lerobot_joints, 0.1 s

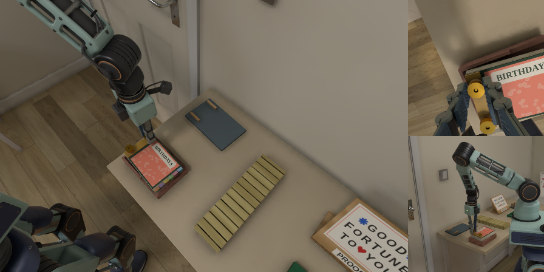R joints -16 56 -53 122 74 44 122, 385 -187 97, 1 1 -100, -50 -87 -2, 23. Torso joints 423. Base. Camera 109 -460 676, 49 17 -86, 35 -94 2
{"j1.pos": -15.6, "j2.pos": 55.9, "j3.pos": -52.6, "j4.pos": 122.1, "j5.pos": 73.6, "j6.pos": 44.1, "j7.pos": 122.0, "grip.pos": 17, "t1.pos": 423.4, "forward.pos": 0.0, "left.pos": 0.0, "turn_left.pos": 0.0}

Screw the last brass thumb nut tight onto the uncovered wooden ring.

{"j1.pos": -15.6, "j2.pos": 55.8, "j3.pos": -52.5, "j4.pos": 122.1, "j5.pos": 73.6, "j6.pos": 44.1, "j7.pos": 122.0, "grip.pos": 27, "t1.pos": 423.4, "forward.pos": 0.0, "left.pos": 0.0, "turn_left.pos": 0.0}
